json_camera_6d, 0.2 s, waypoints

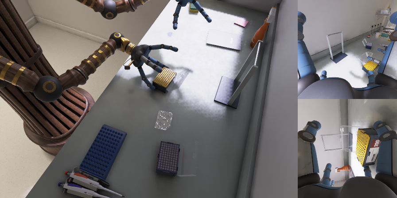R 71 -150 961, 83 54 -11, 25 -18 95, 195, tips 0 -110 179, 109 0 179, 0 110 179, -110 0 179. L 232 -433 906, 31 80 -51, -66 -20 -72, 195, tips 0 137 159, 137 0 162, 0 -137 162, -138 0 162. Camera 823, 1 -55 -84
{"right": {"position": [0.071, -0.150, 0.961], "rotation": [-0.494, 0.821, 0.286, 0.249, -0.182, 0.951], "gripper": 0.195, "thumb": [0.000, -0.110, 0.179], "index": [0.109, 0.000, 0.179], "middle": [0.000, 0.110, 0.179], "ring": [-0.110, 0.000, 0.179]}, "left": {"position": [0.232, -0.433, 0.906], "rotation": [0.685, -0.562, -0.464, -0.658, -0.204, -0.725], "gripper": 0.195, "thumb": [0.000, 0.137, 0.159], "index": [0.137, 0.000, 0.162], "middle": [0.000, -0.137, 0.162], "ring": [-0.138, 0.000, 0.162]}}

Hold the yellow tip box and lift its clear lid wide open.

{"right": {"position": [0.055, -0.159, 0.965], "rotation": [-0.494, 0.821, 0.286, 0.249, -0.182, 0.951], "gripper": 0.195, "thumb": [0.000, -0.109, 0.179], "index": [0.110, 0.000, 0.179], "middle": [0.000, 0.110, 0.179], "ring": [-0.110, 0.000, 0.179]}, "left": {"position": [0.232, -0.433, 0.906], "rotation": [0.685, -0.562, -0.464, -0.658, -0.204, -0.725], "gripper": 0.195, "thumb": [0.000, 0.137, 0.159], "index": [0.138, 0.000, 0.161], "middle": [0.000, -0.138, 0.161], "ring": [-0.138, 0.000, 0.162]}}
